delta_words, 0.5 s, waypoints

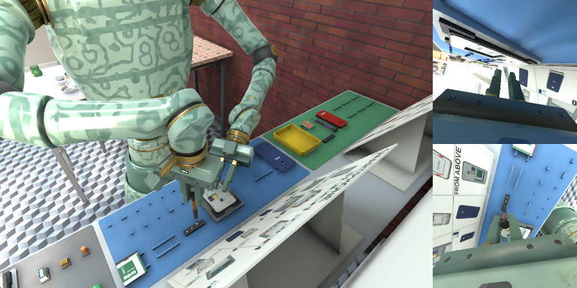R -55 425 324, -1 100 -1, -93 -1 37, 17. L 5 490 412, -34 46 -82, 92 -1 -39, 16. Base. Camera 542, -1 64 76, 100 1 0

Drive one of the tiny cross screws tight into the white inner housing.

R up 3 away 1 tipright 1 close 17 L down 1 tipnear 1 B500500500
